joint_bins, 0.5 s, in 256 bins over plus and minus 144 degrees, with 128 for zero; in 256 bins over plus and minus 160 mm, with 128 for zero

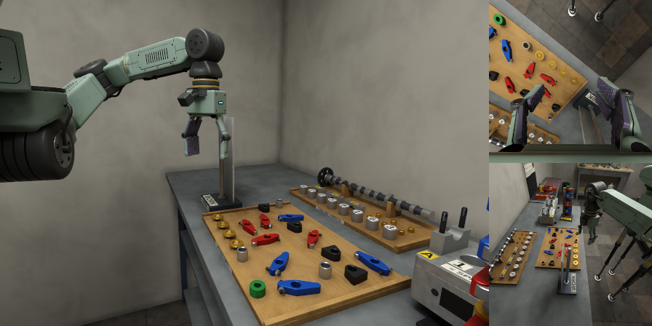R joints -54 112 65 123 58 97 93, 557 -92 220, 0 1 -100, -18 98 1, 88. Torso joints 616. Base. Camera 138 -583 327, 73 65 -21, 66 -75 0

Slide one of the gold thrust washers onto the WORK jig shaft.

139 122 143 132 142 119 105 88 129 128 128 128
